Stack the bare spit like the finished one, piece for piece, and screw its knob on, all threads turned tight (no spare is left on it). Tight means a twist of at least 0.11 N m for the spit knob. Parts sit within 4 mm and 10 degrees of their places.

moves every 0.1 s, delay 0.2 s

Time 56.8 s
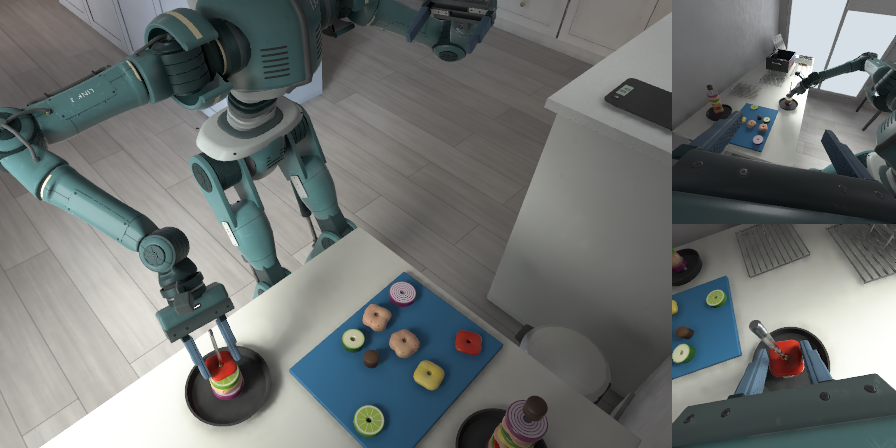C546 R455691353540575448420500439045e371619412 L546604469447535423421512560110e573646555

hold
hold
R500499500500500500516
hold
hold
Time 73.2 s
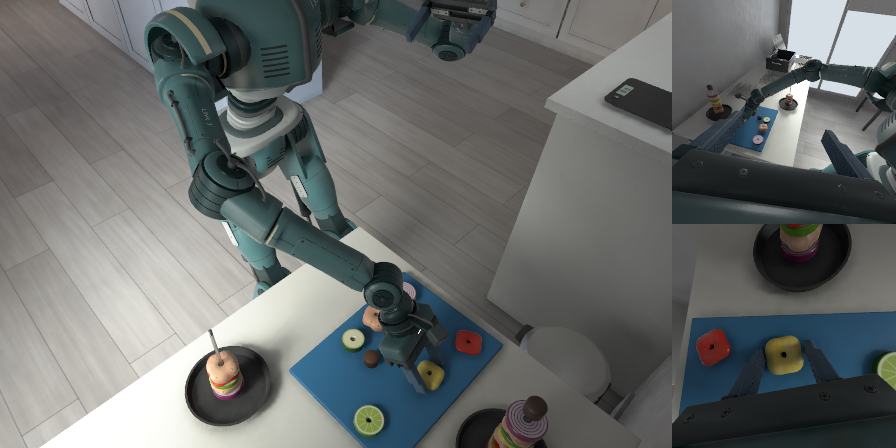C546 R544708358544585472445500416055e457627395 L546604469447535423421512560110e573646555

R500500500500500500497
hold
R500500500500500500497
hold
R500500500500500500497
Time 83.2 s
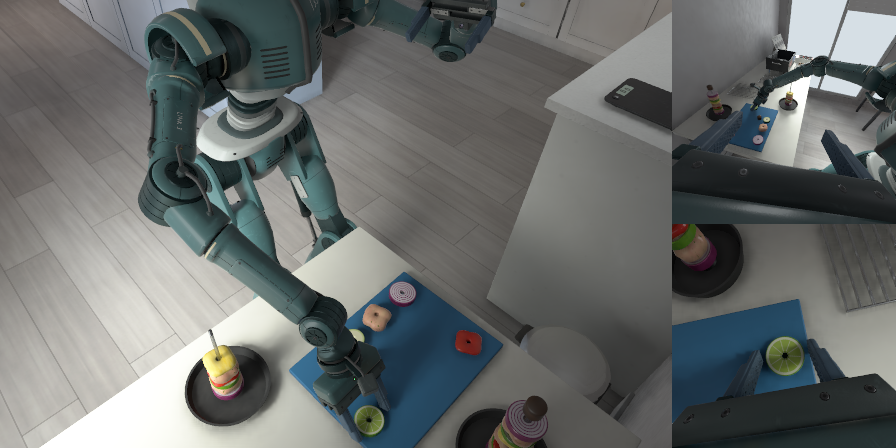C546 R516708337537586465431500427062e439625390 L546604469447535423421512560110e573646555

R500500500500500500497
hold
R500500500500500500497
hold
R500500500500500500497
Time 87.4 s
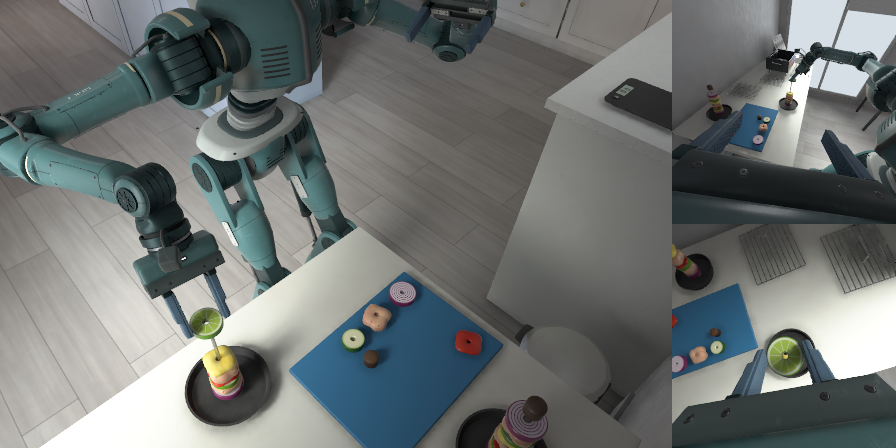C546 R454660353530586459420500440049e372620412 L546604469447535423421512560110e573646555

R500525500
R500535500
R499536500499500500500e501502500
R500532500e501502499
R500522499
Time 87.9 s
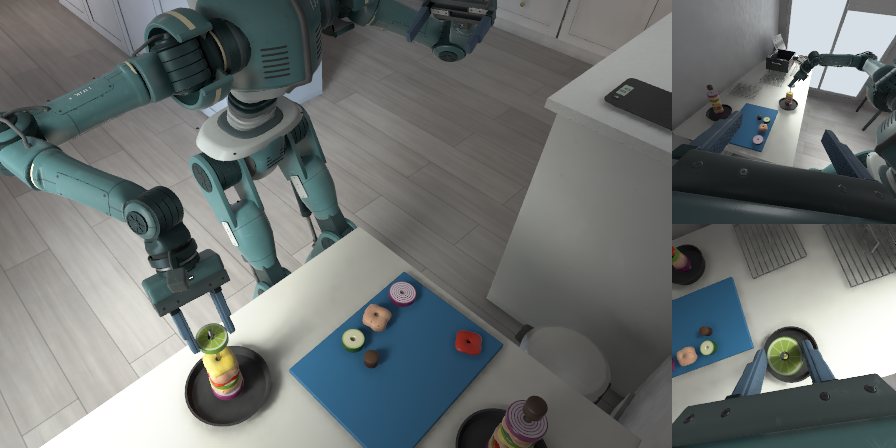C546 R454671353530586459420500440049e372620412 L546604469447535423421512560110e573646555

R500514500
R499507500
hold
hold
R500500500500500500517
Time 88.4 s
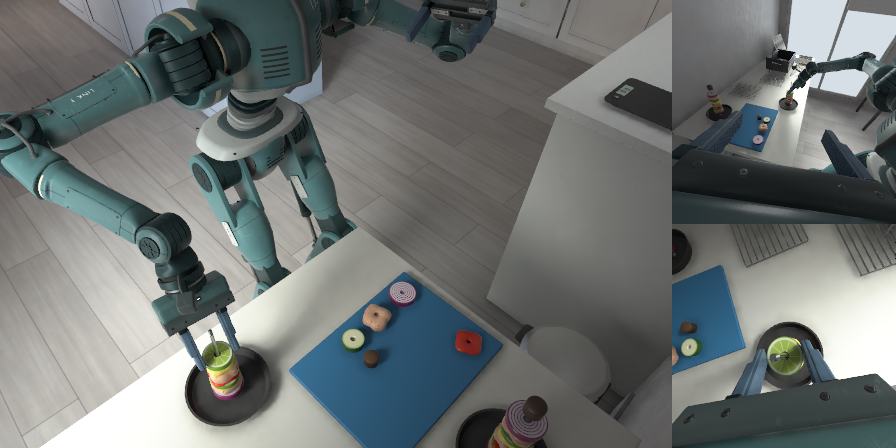C546 R454682353531586459420500440049e373620411 L546604469447535423421512560110e573646555

hold
hold
hold
R499499501
R496493506
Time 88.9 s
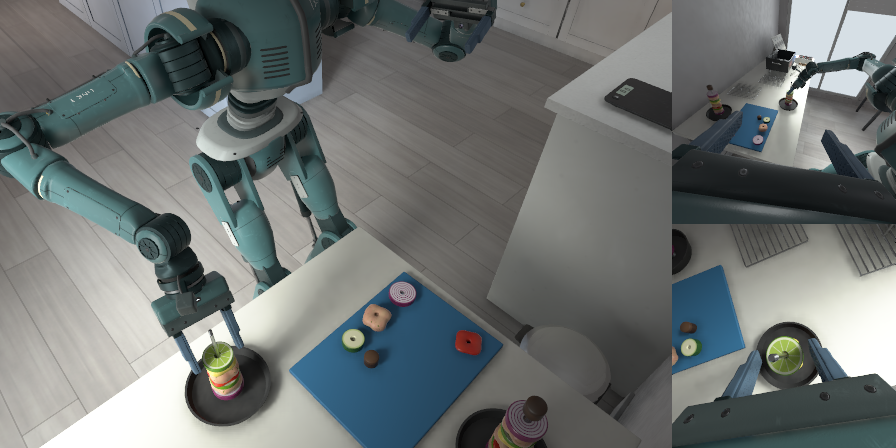C546 R454683353531586459420500440066e373620411 L546604469447535423421512560110e573646555

R493489514
R499490529501498500500
R508495541501496501497
R523503540501495501500
R538509533501494501500
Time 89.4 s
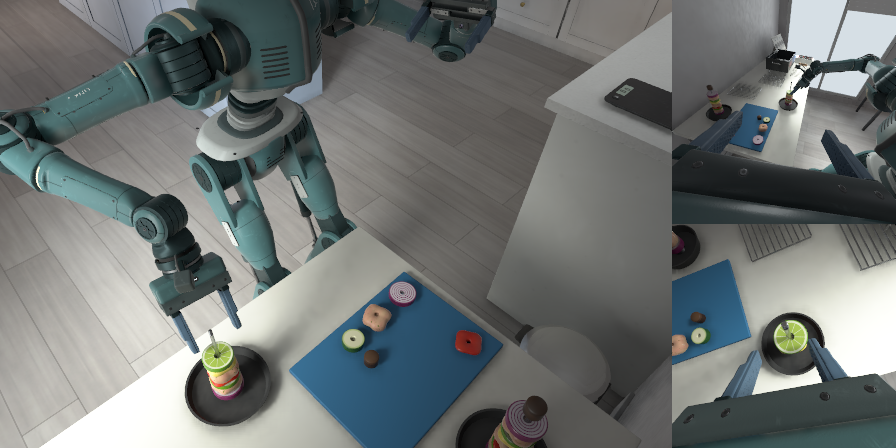C546 R453679362531586460421500438066e369622416 L546604469447535423421512560110e573646555

R548513524501494501500
R552513518501494501500
R554512514501494501500
R554512514501494501500
R554512513501494500500
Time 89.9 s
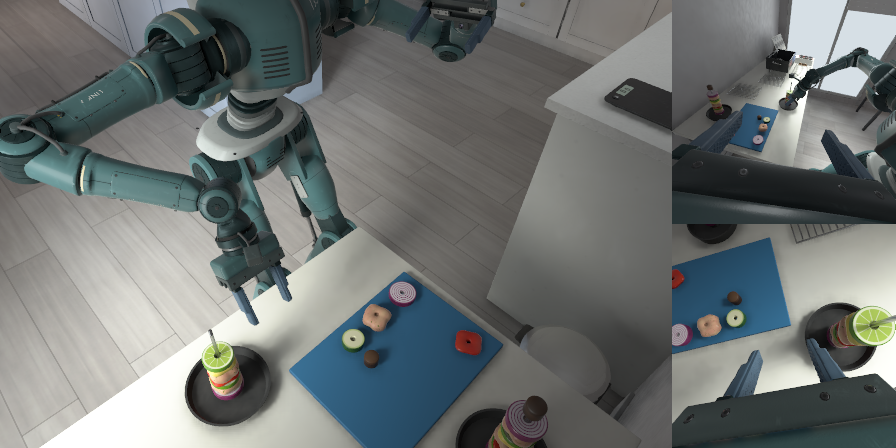C546 R476684377534587465428499430063e382616403 L546604469447535423421512560110e573646555

R553512513501494500500e558493480
R553512514501494500500e559494485
R552511514501494500500
R547510513501494501500
R540510511501495501500
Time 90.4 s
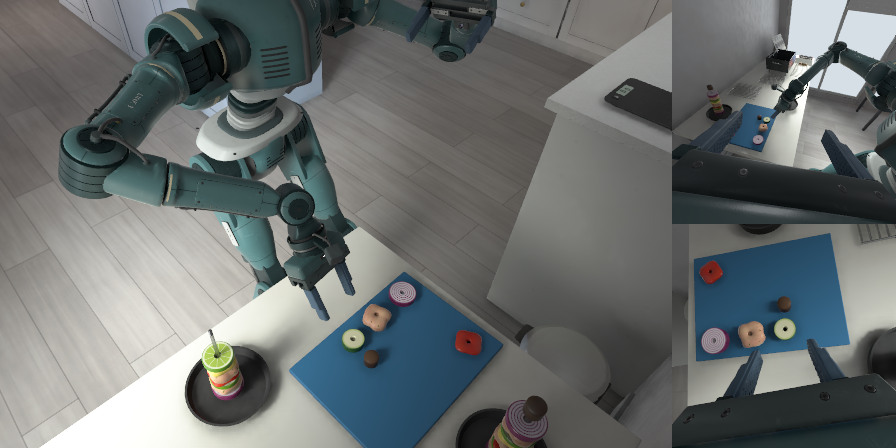C546 R504691385536589470437500423063e415611390 L546604469447535423421512560110e573646555

R526511507500497500500
R513511503
R504507501
R501503500
hold
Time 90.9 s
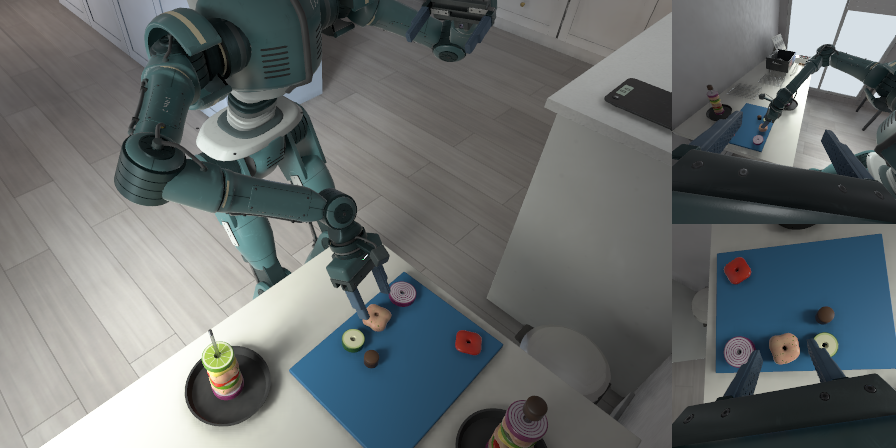C546 R520697389536589473441500419063e434613389 L546604469447535423421512560110e573646555

hold
hold
R500508500
R501516499500499500500
R503520498e509507501
R504519498
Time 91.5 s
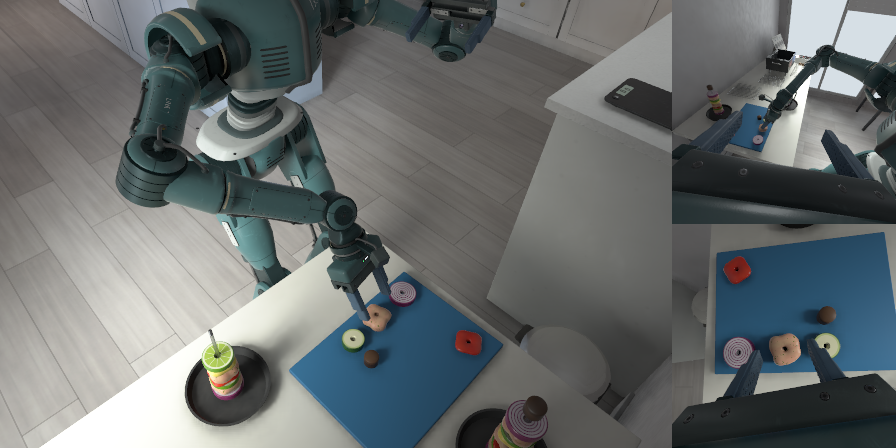C546 R520698389537589473441500419063e435615389 L546604469447535423421512560110e573646555

R503515498
R502511499
R501505499
hold
hold
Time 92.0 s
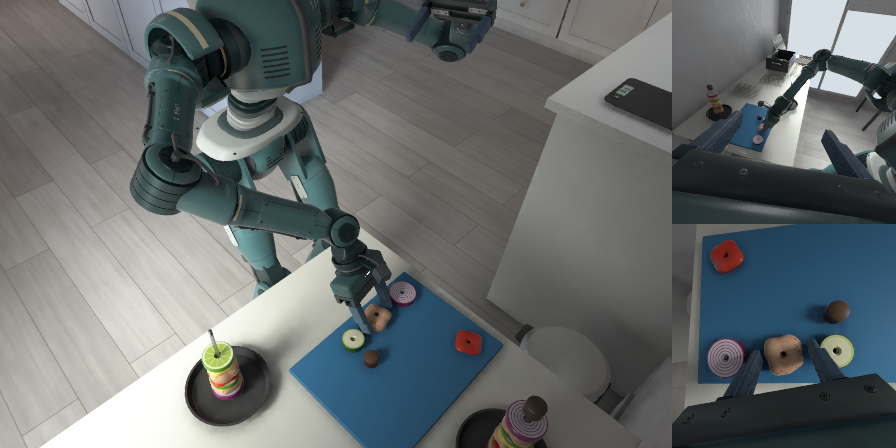C546 R521708388537589473442500419063e439619390 L546604469447535423421512560110e573646555

R500500500500500500497
hold
hold
R500500500500500500497
hold
R500500500500500500497
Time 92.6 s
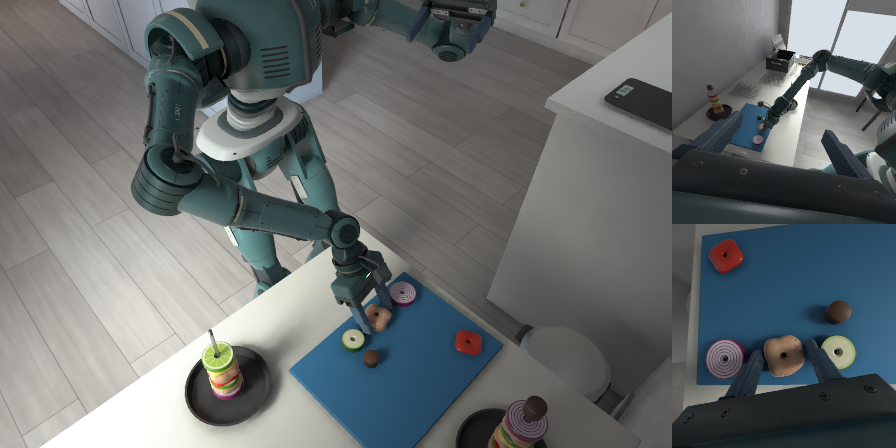C546 R521708388537589473442500419060e439619390 L546604469447535423421512560110e573646555

hold
R500500500500500500497
hold
R500500500500500500497
hold
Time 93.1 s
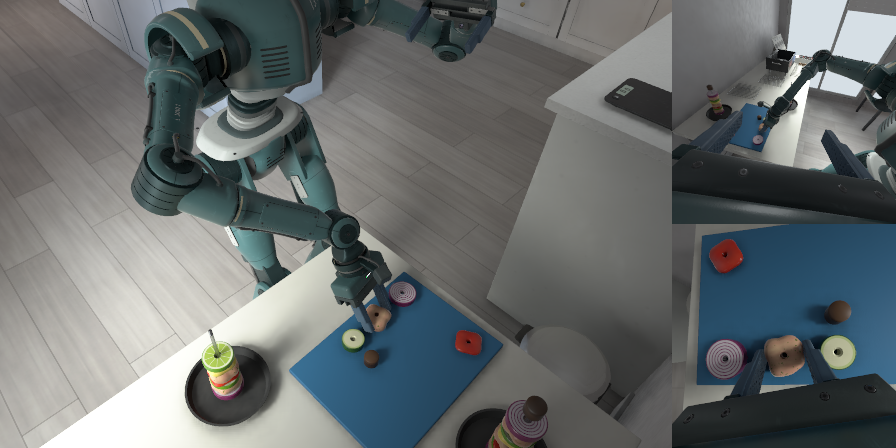C546 R521708388537589473442500419050e439619390 L546604469447535423421512560110e573646555

hold
R500498500500500500497
R500491500
R499480500
R491468498500501500500
R481460496500502500500e472477498
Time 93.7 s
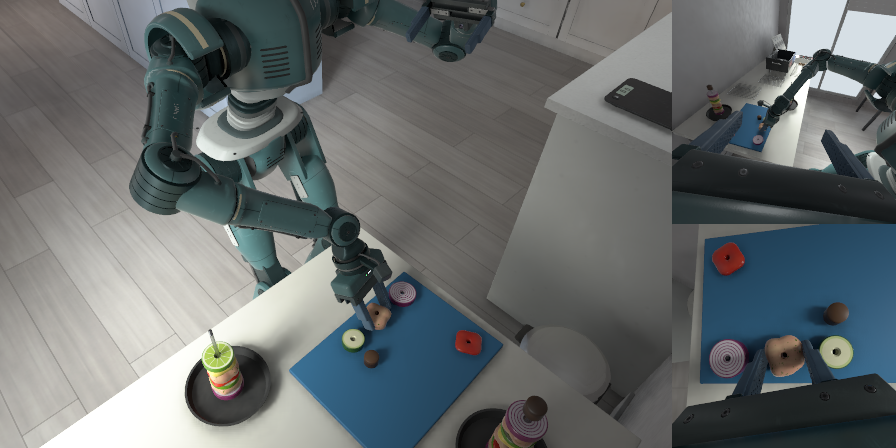C546 R521704388537589473442500419048e437617389 L546604469447535423421512560110e573646555

R467465493501504500500
R457473490501505500500
R452478489500505500500
R451478489500506500500
R451478488500506501500
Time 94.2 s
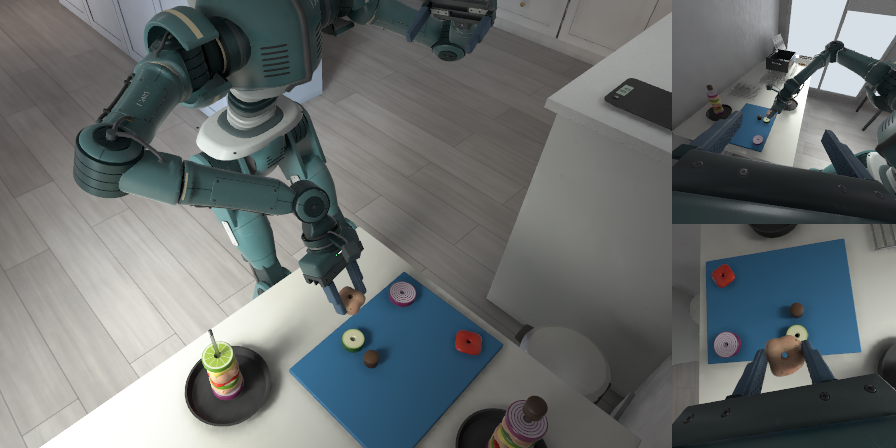C546 R505687384536589472437501422048e421610389 L546604469447535423421512560110e573646556

R452477486500505501500
R453477484500505501500
R452477483500506501500
R453477482500506500500
R454477480500506500500e463518529
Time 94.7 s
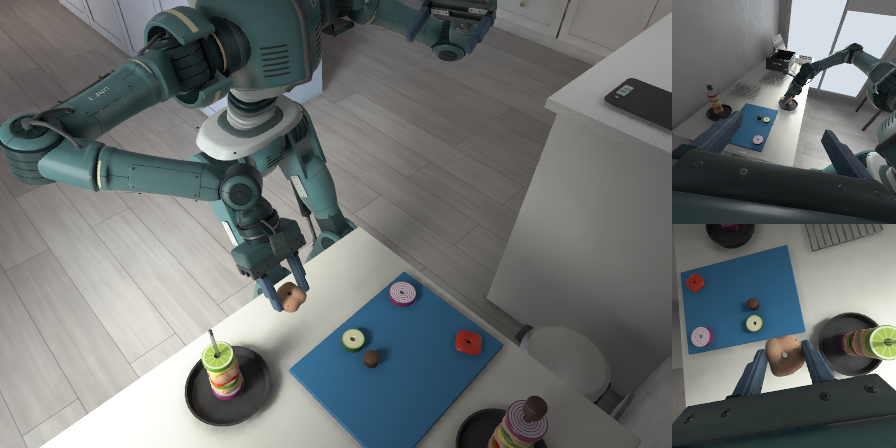C546 R477674376532589468428500430048e386613401 L546604469447535423421512560110e573646555

R455477479500505500500e471520527
R457477480500505500500e477518524
R463480482500505501500e484513518
R470484485500504501500e491511512
R480489490500503500500
